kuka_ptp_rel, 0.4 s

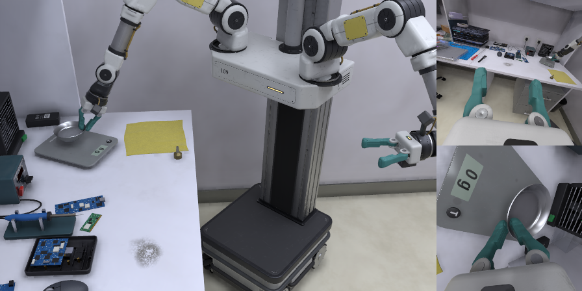R joints 24 52 0 98 27 -1 62, 534 -381 71, 46 -20 -87, 80 -34 50, 3. L joints 71 51 0 91 -110 -100 -148, 352 484 264, 76 -65 -7, -65 -76 -7, 72. Torso joints 658. Camera 1246 774 862, -64 -53 -56, -65 76 1

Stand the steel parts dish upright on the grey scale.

R: PTP_REL {A1 1.93, A2 3.49, A3 2.36, A4 -1.49, A5 -0.78, A6 -2.81, A7 -0.62}
R: GRIP(0.0)
